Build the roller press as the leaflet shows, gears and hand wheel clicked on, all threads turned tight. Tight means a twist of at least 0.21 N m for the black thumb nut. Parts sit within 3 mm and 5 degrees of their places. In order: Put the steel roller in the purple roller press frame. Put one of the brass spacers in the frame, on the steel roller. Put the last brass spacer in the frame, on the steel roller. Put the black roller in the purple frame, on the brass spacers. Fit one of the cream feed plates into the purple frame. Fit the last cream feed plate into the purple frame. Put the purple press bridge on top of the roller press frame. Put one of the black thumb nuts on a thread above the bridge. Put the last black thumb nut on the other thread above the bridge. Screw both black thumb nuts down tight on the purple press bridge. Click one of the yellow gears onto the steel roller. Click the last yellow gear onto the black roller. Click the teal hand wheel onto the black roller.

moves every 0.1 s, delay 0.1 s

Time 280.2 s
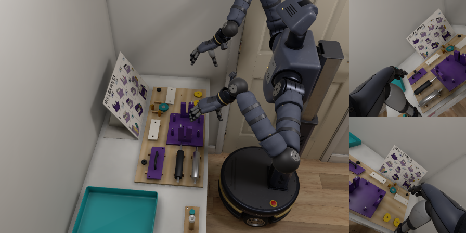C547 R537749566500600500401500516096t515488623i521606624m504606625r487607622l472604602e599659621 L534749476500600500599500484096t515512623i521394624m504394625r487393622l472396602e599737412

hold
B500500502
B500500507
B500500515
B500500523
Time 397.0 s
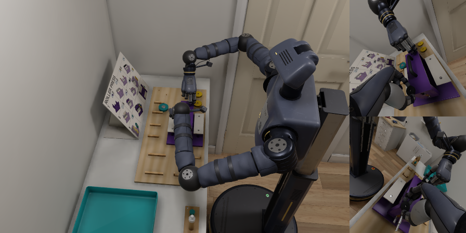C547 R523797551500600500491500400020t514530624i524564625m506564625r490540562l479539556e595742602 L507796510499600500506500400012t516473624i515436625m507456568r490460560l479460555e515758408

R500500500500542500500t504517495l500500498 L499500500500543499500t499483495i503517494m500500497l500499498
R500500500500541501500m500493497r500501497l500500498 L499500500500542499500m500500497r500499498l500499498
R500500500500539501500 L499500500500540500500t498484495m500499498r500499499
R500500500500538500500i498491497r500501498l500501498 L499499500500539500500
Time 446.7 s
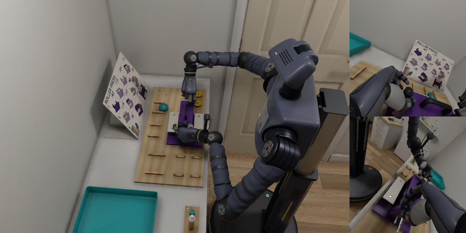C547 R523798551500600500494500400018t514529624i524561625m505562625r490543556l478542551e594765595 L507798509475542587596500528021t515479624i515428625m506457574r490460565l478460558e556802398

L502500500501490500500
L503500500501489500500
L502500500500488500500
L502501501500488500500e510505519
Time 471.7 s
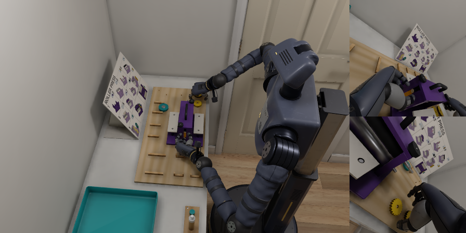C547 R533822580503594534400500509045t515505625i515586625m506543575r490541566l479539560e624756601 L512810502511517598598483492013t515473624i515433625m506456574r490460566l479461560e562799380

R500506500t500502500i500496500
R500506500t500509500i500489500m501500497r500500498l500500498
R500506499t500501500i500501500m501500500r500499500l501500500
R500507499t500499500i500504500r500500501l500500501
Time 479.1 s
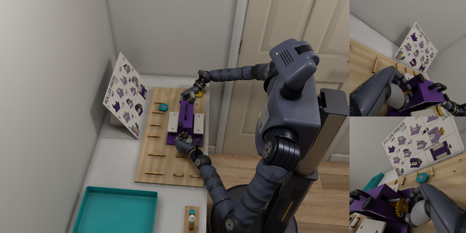C547 R517822561497535406402517510012t513528623i515566624m507543574r490540566l478539560e617780588 L512810505512517598598483491000t512465621i517446622m506456572r490460564l479461558e561799382

R499502493 L503500508t505514504i497479504m500500502r500500501l500500501
R500502496t506492502i500510502 L503500504t506517504i497477504l500500501
R500501499t505488501i500514501 L504499501t505517504i498481504
R502500501t505479500i500510499 L504498501t504514503i499489502
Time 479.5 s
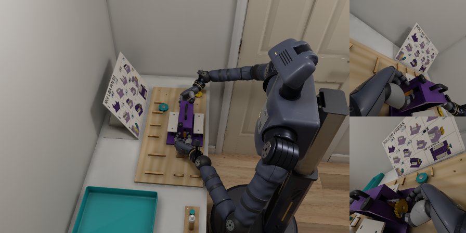C547 R517822562498534406402517509019t515525625i515575626m507543574r490540566l478539560e616781588 L511810504511517598598483492017t515473624i514426626m506456574r490460566l479461559e562799382

R502500502t505479499i500505499 L503498500t503509501i500504500
R501500503t498495499 Lt502504500i501511498
R500500502t496504500i500499500 Lt500500499i501511498
Rt496507500 Lt499497499
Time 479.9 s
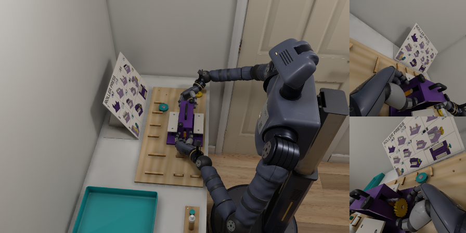C547 R517822562498533406402517508040t518508624i515581625m507543574r490540566l478539560e616781588 L512810504511517598598483491025t518483626i515428626m506456574r490460566l479461559e562799381

Lt499495499i500503500
Lt499494499
R500500498 Lt499494499
R499500494 Lt498495500
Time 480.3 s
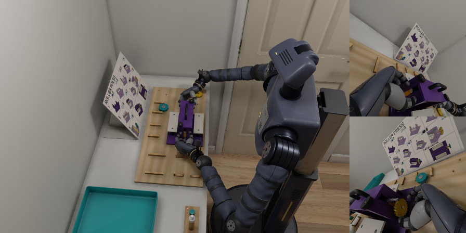C547 R517822562498533406402517508034t515513624i515581625m507543574r490540566l478539560e616781588 L512810504511517598598483491018t517478625i515432626m506456574r490460566l479461559e562799381

R499500491t500503500i500496500 Lt498496500
R500500490i500495500 Lt499498500
R500500491t500504500i500495500
R499500495t500504500i500495500
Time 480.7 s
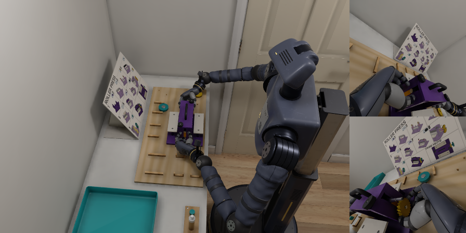C547 R517822559498533406402517508030t515515624i515577625m507543574r490540566l478539560e617781588 L512810504511517598598483492014t515474625i515433626m506456574r490460566l479461559e562800381

Rt500504500i500495500
Rt500501500i500499500
Rt501509499i501492499m500500499r500500499l500500499
R500500501t501518497i502485497m500500497r500500497l501500497
R500500502t501523495i502480495
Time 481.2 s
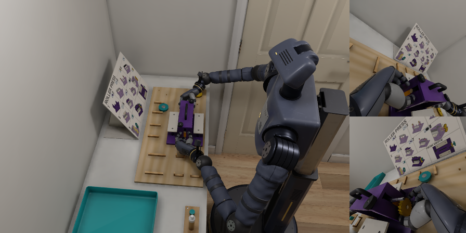C547 R517822558498533406402517508027t515517624i515573625m507543573r490540565l478539559e617782588 L512810504511517598598483492014t515473625i515433626m506456574r490460566l479461559e562800381

R500500504m500500497r500500497l501501497
R500500505t501523495i502478494m500500497r500500497l501500498
Rm500500497l500500498
Rm500500497r500500497l500500498
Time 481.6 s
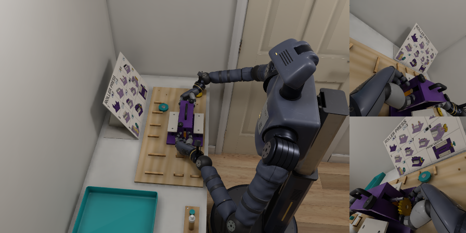C547 R517822558498533406402517508025t515518624i515573625m507543569r490540561l479540556e616782587 L512810504511517598598483492014t515473625i515433626m506456574r490460566l479461559e562800381

Rm500500497l500500498
Rm500500497r500501497l500501498
Rt501517497i503484497
Rt500506499i501494499m500500501r500500501l500500501
R500500503t500499500i500501500m500500502
Rt500498500i499502500
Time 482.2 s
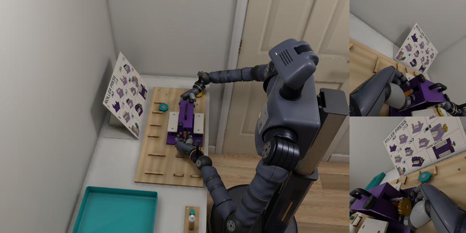C547 R517822558498533406402517508026t516518624i515573625m507543565r490541558l479541553e616782587 L512810504511517598598483492014t515473625i515433626m506456574r490460566l479461559e562800381

R500499504t500497500i500503500
R501499511t500496500i500504500
R502500519i500505500m500500503r500500502l500500502
R502500525504500500500t499499500m500500505r500500504l500500503 L500500499
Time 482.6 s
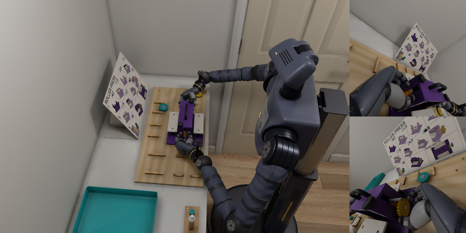C547 R517822561498533406402517509032t516514624i515577626m507543567r490540560l478540554e616781588 L512810504511517598598483492014t515473625i515433626m506456574r490460566l479461559e562800381

R503498527509499499500t499498500i500504500m500500505r500500504
R506494527519498499500t499497500i500504500m500500504r500501503l500500502
R509492524528497499500t500497500r500500502e512463524
R511491520532496498500r500500502l500500501
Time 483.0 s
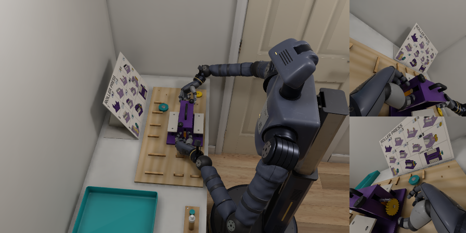C547 R518821573499547412402517510037t515511624i515582626m507543573r490540564l478540557e616776592 L512810504511517598598483492014t515473625i515433626m506456574r490460566l479461559e562799381

R511490517533497498500
R511490516534497499500l501499502
R512491515534496499500
R512493514533496500500
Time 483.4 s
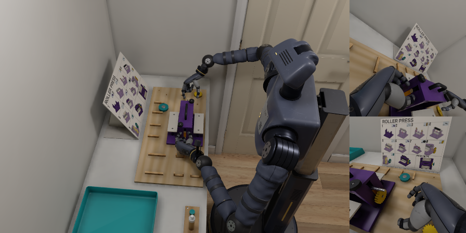C547 R523819583504584446402513512039t515509624i515584625m507543574r490540566l478540559e622756601 L512810504511517598598483492014t515473625i515433626m506456574r490460566l479461559e562800381

R512494513533497500500
R514494514534497500500
R514495516534496501500
R514499518531497501500 L500500500
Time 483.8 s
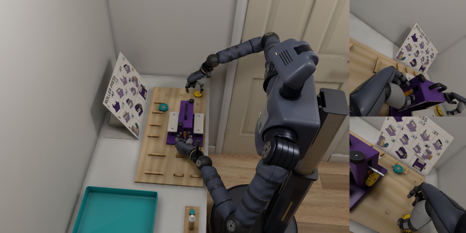C547 R528817589506599488401507512040t515509624i515584625m507543574r490540566l479539560e625741605 L512810504511517598598483492014t515473625i515433626m506456574r490460566l479461559e562800381

R514503518526498501500
R510507513517498501500
R505510507508499500500
R501509503503499500500
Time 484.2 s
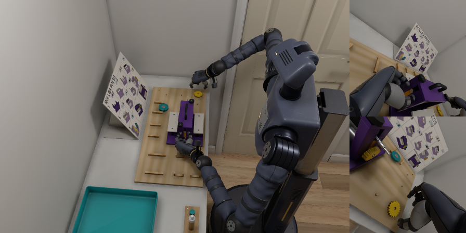C547 R534817598504595530400501510040t515509624i515584625m507543574r490540566l479539560e627737605 L512810504511517598598483492014t515473625i515433626m506456574r490460566l479461559e562800381

R500506501
L500500500
hold
hold
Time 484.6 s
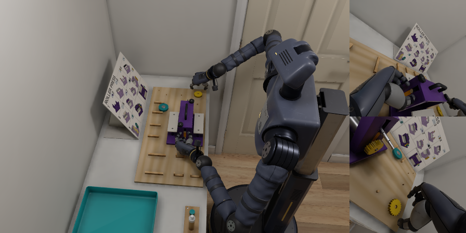C547 R535820600503594534400500508040t515509624i515584625m507543574r490540566l479539560e627739605 L512810504511517598598483492014t515473625i515433626m506456574r490460566l479461559e562800381

R500509500
R500518500
R501521500
R500519500t500504500i501496500
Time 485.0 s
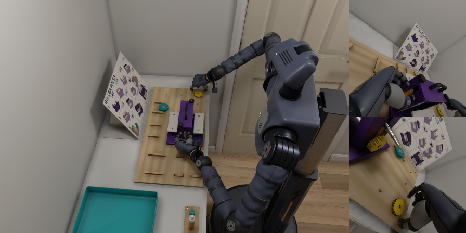C547 R535824600503594534400500508040t515509624i515584625m507543574r490540566l479539560e627743604 L512810504511517598598483492014t515473625i515433626m506456574r490460566l479461559e562800381

R500515500t500505500i501495500
R500511500i500495500
R500506500t500504500i500495500
Rt500503500i500495500
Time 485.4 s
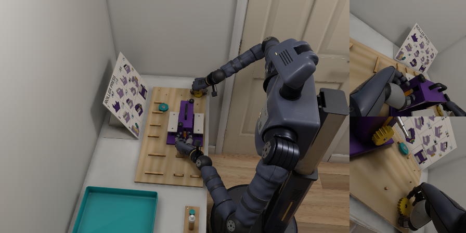C547 R535831600503594534400500508033t515513624i515578625m507543574r490540566l479539560e627748603 L512810504511517598598483492014t515473625i515433626m506456574r490460566l479461559e562800381

Rt500504500i500495500
Rt500504500i500495500
Rt500505500i500494500
Rt501504499i501495499
R501500500t502513498i502486497m500500498r500500498l500500498
R501493500499501500500t502523495i503477494m500500497r500500497l500500497
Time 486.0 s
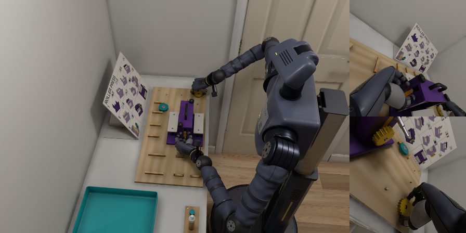C547 R535831600503594534400500508028t514516624i514575626m507543574r490540566l479539560e627749603 L512810504511517598598483492014t515473625i515433626m506456574r490460566l479461559e562800381

R500484500496501500500t502526494i503474493m500500497l501500497
R497476497487501499500t502526494i504473493m500500497r500500497l501501497
R493474494477502498500m500500497r500500497
R490478493472503499500m500500497l500500498
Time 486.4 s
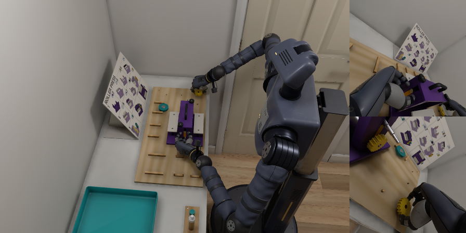C547 R535825599504597525400502510026t515518624i514573625m507543570r491540563l479539556e627742604 L512810504511517598598483492014t515473625i515433626m506456574r490460566l479461559e562800381

R488484491471504500500m500500497r499500497l500500498
R487488490469504500500
R487490488467504500500m500500497r500501497l500501498e497523497
R487491487466504500500
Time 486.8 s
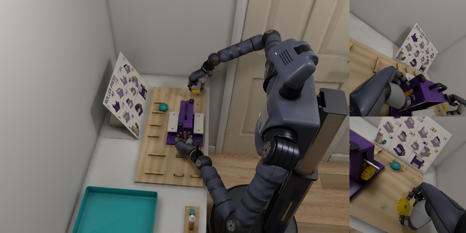C547 R531818594506599488401507512026t514517624i516573625m507543567r490540560l479540554e626740605 L512810504511517598598483492014t515473625i515433626m506456574r490460566l479461559e562800381

R488493486464503500500
R487492484464503502500t503527493m500501498r499501498l500501499
R487494482464504502500
R488495480466504501500
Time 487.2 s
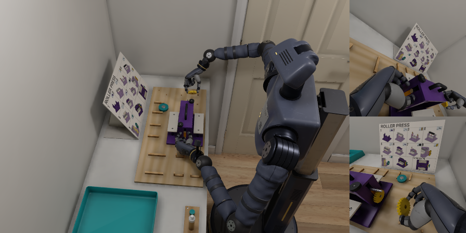C547 R525814587504580439402514512026t514517624i516573625m507543564r490541557l479541552e622756601 L512810504511517598598483492014t515473625i515433626m506456574r490460566l479461559e562800381

R488496477469503502500t503526494m500501499r500502499l500500499
R490497478476502502500
R494499480486501501500
R497499486494501500500
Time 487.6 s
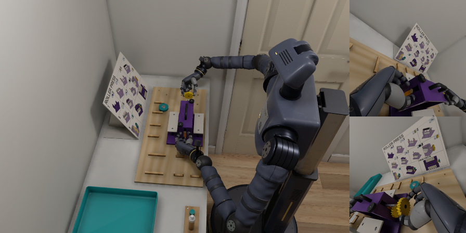C547 R519810576498538408402517509026t515518624i516573626m507545562r490543556l478542551e617771595 L512810504511517598598483492014t515473625i515433626m506456574r490460566l479461559e562800381

R499500492
R500500496
hold
hold
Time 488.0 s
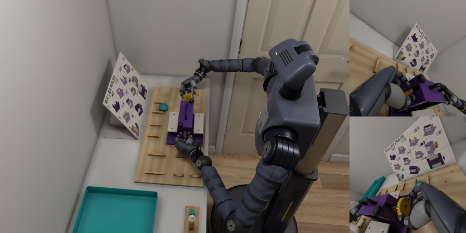C547 R518810571497533406402517509026t515518624i516573626m507545562r490543556l478541551e617773594 L512810504511517598598483492014t515473625i515433626m506456574r490460566l479461559e562800381

hold
R500500496
R500500493500501500500
R500500491t504526494
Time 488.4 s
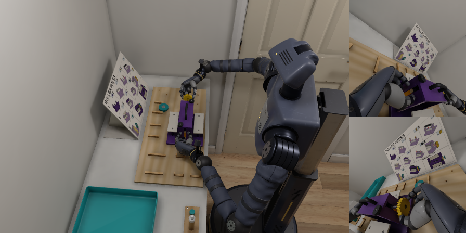C547 R518810570497533406402517509026t515518624i516573626m507545562r490543556l478541551e618773594 L512810504511517598598483492014t515473625i515433626m506456574r490460566l479461559e562800381

R500499491
R500500494
R499500496
hold
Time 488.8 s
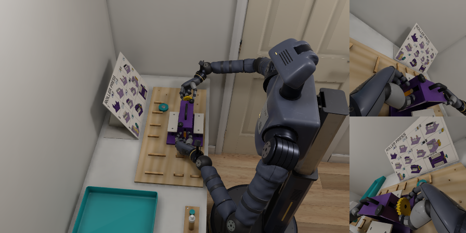C547 R518810567497533406402518510027t516518624i516573626m507545562r490543556l478541551e619773593 L512810504511517598598483492014t515473625i515433626m506456574r490460566l479461559e562800381

R500499499
hold
L500500500
R500499499
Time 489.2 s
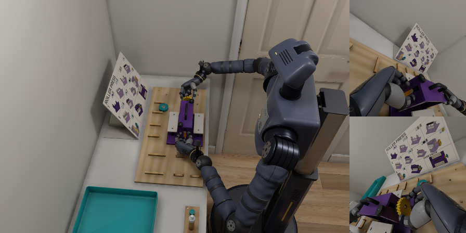C547 R518810567497533406402517510027t516518624i516573626m507545562r490543556l478541551e619773593 L512810504511517598598483492014t515473625i515433626m506456574r490460566l479461559e562800381

R500499495 L500499502
R499499490 L500499504
R499500487 L501499504
R499500488
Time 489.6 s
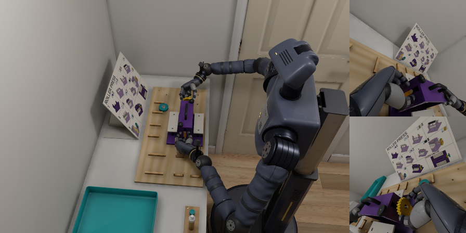C547 R517810564497534406402517510027t516518624i516573626m507545562r490543556l478541551e619773593 L512810504511517598598483492014t515474625i515433625m506456574r490460566l479461559e562800382

R499500489
R500500492t503520496i502480495e501497502
R500500495t501507499i500493499 L501500504
R500500498t500499500i500501500
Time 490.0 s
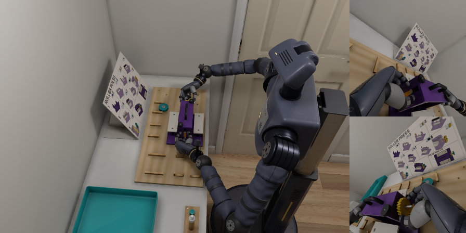C547 R517810559497534406402517510027t515518624i515573626m507545562r490543556l478541551e620773593 L512810504511517598598483492014t514474625i515433625m506456574r490460566l479461559e562800382

R500500500t500498500i500502500 Lt501499500
R500500502t501497500i501503500
R500500505t501496500i501503500
R501500508t501505500i500499500m499498512r500497511l501498509
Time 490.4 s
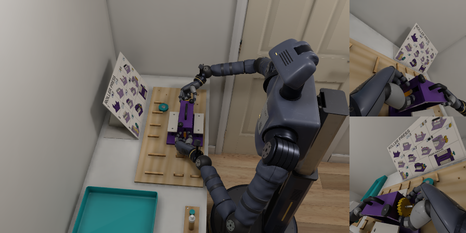C547 R517810559497533406402517510032t515515624i515577626m507545562r490543556l478541551e620773593 L512810504511517598598483491014t515474625i515433625m506456574r490460566l479461559e562800382

R501501509t500508500i499499500
R501501508t500505499i500495499r500498508
R500500505t500513498i501485497m500501500r500501500l501500500 Lt502499500
Rt500503500i500495500m500501501r500500501l500500501 Li500499500
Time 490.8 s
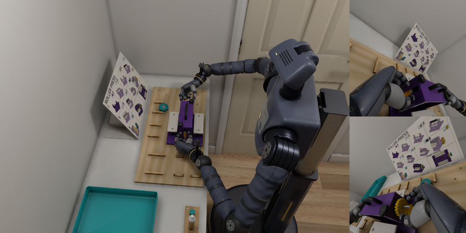C547 R517810563496533406402517510023t515521624i515574625m506543574r490540566l479539559e619773594 L512810504511517598598483491014t515474625i515433625m506456574r490460566l479461559e562800382

Rt499502501i499498501m500500501r500500501
Rt500499501i500501501r500500501l500500501
R500501500t501512498i501488497m500500498r500500498l500500498
R500501499t500503499i500496499m501500500r500500499l500500499
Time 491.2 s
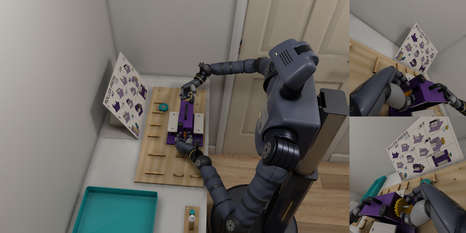C547 R517810563496533406402517510016t515525624i516568625m506543574r490540566l479539560e619773594 L512810504511517598598483491014t515474624i515433625m506456574r490460566l479461559e562800382

R500501497t499498501i499502501m500500501 L501499506t502499499
R500500495r500500501l500500501 L502499509
R500500493t500495501i499504501 L502500511
R499501490t501494501i500504501 L503499513
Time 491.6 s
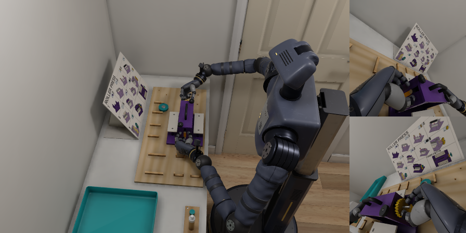C547 R517810562496534406402517510009t514530624i515565625m506543574r490540566l478539559e619773594 L512810504511517598598483492015t515475624i515434625m506456574r490460566l479461559e562800382

R499502487t502493501i500505501 L503499516t502497500
R500502485t503493502i500506501 L504499518t502496501
R500502485t504492502i500507501
Rt505491502i500508501 Lt503495501i500497501
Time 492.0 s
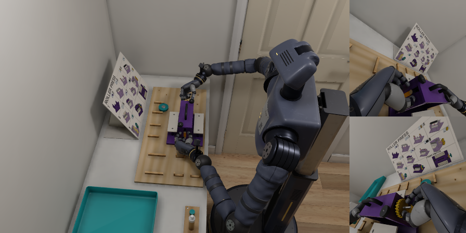C547 R517809561495535406402517511010t512529623i515565624m506543574r490540566l478539559e620773594 L512810504511517598598483492015t514476624i515434625m506456574r490460566l479461559e561800382

Rt505490502 Lt503495501
Rt506489502i500508502 Li500497501
R500503487i500509502 Lt503495500
R500503490t508488503i500510503 L504500515t503495500i500497501
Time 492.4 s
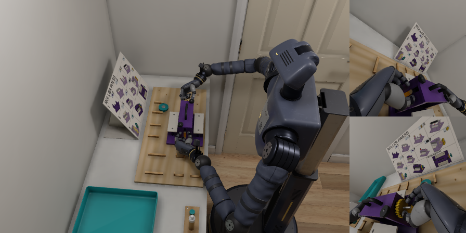C547 R517809561495535406402517511011t512529623i515565624m506543574r490540566l478539559e620772594 L512810504512517598598483491014t514475625i515433625m506456574r490460566l479461559e561799382

R501503493t508488503 L503500511
R501502497t508487503i499511503 L503500508t503495500i500497501
R501502499t508483502i500507500 L502500505i500497501
R502501501t508474500i500507499 L501500502t503495499
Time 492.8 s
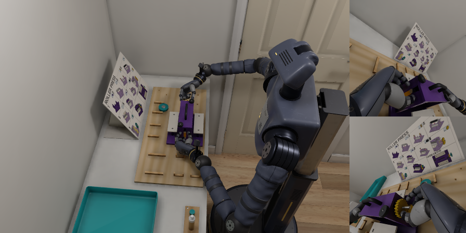C547 R517810562496534406402517510019t515526625i515575627m506543574r490540566l478539559e619773593 L512810504512517598598483491014t515474625i515433625m506456574r490460566l479461559e561799382

R502501502t502483499 L501500501
R500500504t495499499i500503499 Lt502499500
Rt494507499 Lt499503500
R499500500 L500500500t498504500
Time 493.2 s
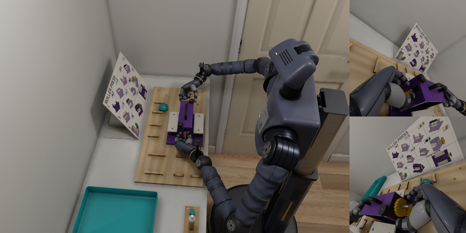C547 R517810563496533406402517510039t518508625i515580626m506543574r490540566l478539559e619773593 L512810504511517598598483492010t518469624i515432626m506456574r490460566l479461559e562800382

Lt497505500i500499500
R500500499 Lt498502500
R500500498 Li500501499
R500500495 Li500502499
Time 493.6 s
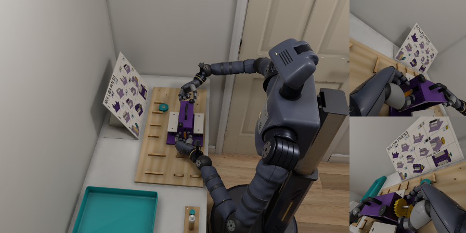C547 R517810563496533406402517510035t515512624i515580625m506543574r490540566l478539559e619773593 L512810504511517598598483492015t515474624i515431626m506456575r490460566l479461559e563800382

R500500493t500503500i500496500
R499500492t500504500i500495500
R499500492t500504500i500495500
Rt500504500i500495500 L500500501
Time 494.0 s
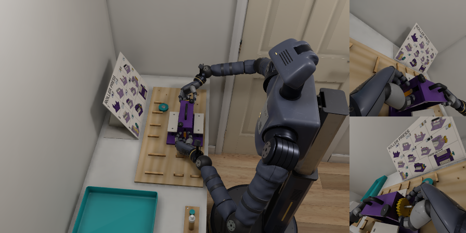C547 R517810559497533406402517510030t515515624i515576625m506543574r490540566l478539559e620774593 L512810504511517598598483492014t515474624i515432625m506456575r490460566l479461559e563800382

Rt500504500i500495500
Rt499500500i500499500
Rt500507499i500492498m500500499r500500499l501500499
R501500501t501516498i502484497m500500497r500500497l501500497
R501500502t502522496i503479495
R501500504m500500497r500500497l501500497
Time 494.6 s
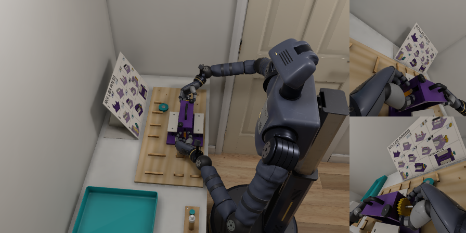C547 R517810559497533406402517510026t515517624i515573625m506543573r490540565l479539558e620774593 L512810504511517598598483491014t515474624i515433625m506456575r490460566l479461559e562800382

R500500504t501522495i502478494m500500497r500500497l501500498
R500500503m500500497l500500498
Rm500500497r500500497l500500498
hold
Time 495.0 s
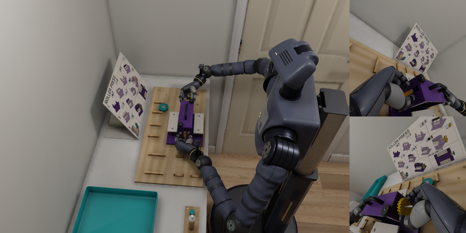C547 R517810560497533406402517510025t515518624i516573625m506543569r490540561l479539555e620774593 L512810504511517598598483492014t515474624i515433625m506456575r490460566l479461559e563800382

Rt502522495m500500497r500501497l500501498
Rt501517497i501483496
R500500501t500506499i500494499m500500501r500500501l501500500
Rt500499500i500501500l500499501
R500500501t500498500i501502500
R500500502t500497500i501503500
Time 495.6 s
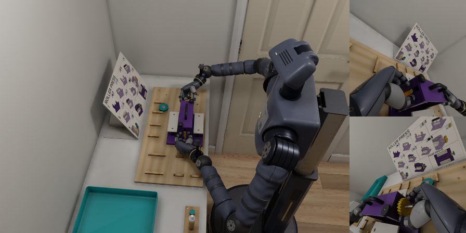C547 R517810560497533406402517510028t515517624i515575625m506543567r490540559l479539553e620774593 L512810504511517598598483492014t515474624i515433625m506456575r490460566l479461559e563800382

R501500510t500496500i500504500
R502500520501500500500i500504500m500500502r500500502l501500502
R502499525504500500500t500490500i500512500m500500504r500500503l501499502
R499498526509501499500t500490500i500511500m500500505r500500504l501499503
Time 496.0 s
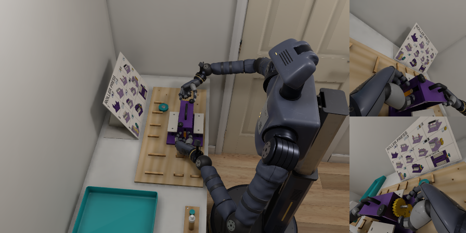C547 R518810566496535406402517510034t515513624i516579625m506543568r491540561l479539555e619773593 L512810504511517598598483491014t515474624i515433625m506456575r490460566l479461559e562800382

R488498520519501498500t500493500m500500504r499501503l500500502e492478512
R478497511528501497500m500500503r500500502l500500502
R474497503532501496500r500500502 L500500500t501501501
R475498497533502496500l500500502
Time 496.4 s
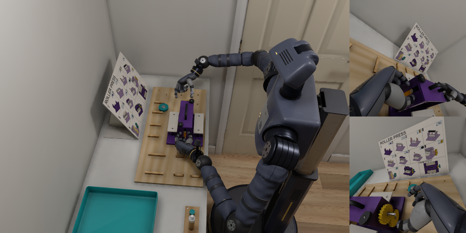C547 R511810573497563422403516517048t515504624i516589625m506543574r490540564l479539558e616765598 L512810504511517598598483491014t515473624i515433625m506456575r490460566l479461559e563800382

R476497495533502496500
R477498495534502496500
R477500494534502496500
R476501494534502495500
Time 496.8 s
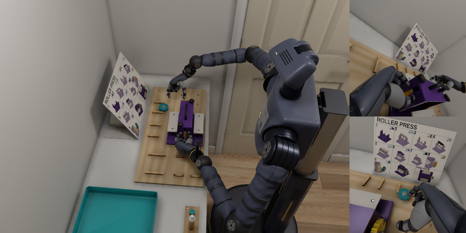C547 R501811572500593462404511526048t515504624i516589625m506543574r490540566l479539559e605760600 L512810504511517598598483492014t515473625i515433625m506456575r490460566l479461559e563800382

R474502494534502494500 Lt501501500
R473504493533502494500
R473508492531502495500
R476512493527502495500
